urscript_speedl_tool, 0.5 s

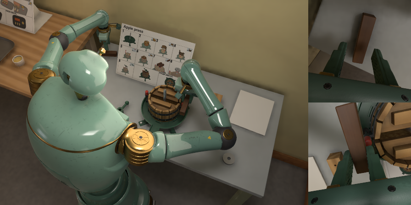R 131 1038 692, 1 100 0, -93 1 37, 23. L -307 1176 1188, -1 100 -1, -8 -1 -100, 42. Base. Camera 2015, -2 84 55, 100 2 0

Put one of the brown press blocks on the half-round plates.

speedl(in_tool([-0.044, 0.127, -0.021, -0.01, 0.01, 0.06]), a=5) # right
rq_move(255) # right
speedl(in_tool([0.000, -0.001, 0.001, 0.00, 0.00, 0.00]), a=5) # left
rq_move(157) # left
set_base([0.000, 0.000, 0.000])
